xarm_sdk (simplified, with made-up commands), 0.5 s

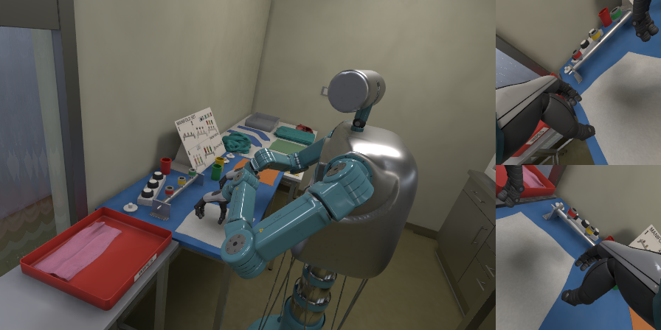R 434 -104 93, 2 0 -100, 100 -1 2, 58, tips 15 10 124, 21 83 125, 4 83 125. L 435 95 92, 1 0 -100, -100 1 -1, 58, tips 15 -11 125, 21 -83 126, 5 -84 125. Base. Camera 138 918 724, 21 -88 -41, -94 -31 17
right.set_servo_cartesian([433.6, -104.3, 93.1, 179.0, 0.1, 89.5])
right.set_gripper_position(512)
right.move_thumb(15.2, 10.4, 124.2)
right.move_index(20.9, 83.4, 125.4)
right.move_middle(3.8, 83.2, 125.1)
left.set_servo_cartesian([434.7, 94.9, 92.1, -179.3, -0.2, -90.7])
left.set_gripper_position(511)
left.move_thumb(15.1, -10.8, 124.6)
left.move_index(20.9, -83.3, 125.6)
left.move_middle(4.6, -83.6, 125.1)
base.move(0.0, 0.0, 0.0)

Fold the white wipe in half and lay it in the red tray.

right.set_servo_cartesian([433.0, -99.4, 46.7, 179.0, 0.2, 90.5])
right.move_thumb(15.3, 10.2, 124.2)
right.move_index(20.9, 83.5, 125.0)
right.move_middle(3.8, 83.6, 124.8)
left.set_servo_cartesian([432.2, 98.7, 45.3, -178.9, -0.4, -89.7])
left.set_gripper_position(510)
left.move_thumb(15.2, -11.2, 124.7)
left.move_index(20.9, -84.0, 124.8)
left.move_middle(4.6, -84.3, 125.6)
base.move(0.0, 0.1, 0.0)
